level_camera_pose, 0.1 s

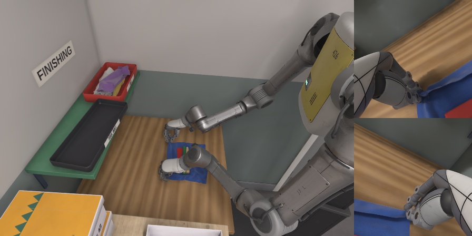R -5 849 768, -14 98 -13, -97 -10 24, 0, tips 18 49 132, 27 59 136, 6 54 133, -12 52 131. L -12 860 552, -10 99 7, 99 10 -3, 0, tips 17 -44 135, 27 -54 136, 6 -56 136, -12 -51 132. Base. Camera 885, 3 66 75, 100 -4 0
R499712442486598487403490524000t500500500i500500500m500500500r500500500 L497715388490599507599510497000t500500500i500500500m500500500r500500500 B500500500

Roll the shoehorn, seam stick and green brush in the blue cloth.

R498713442486598485403490523000t501514494i496486495m500498499 L496715388490599507599510498000t503474489i495514494m500507496
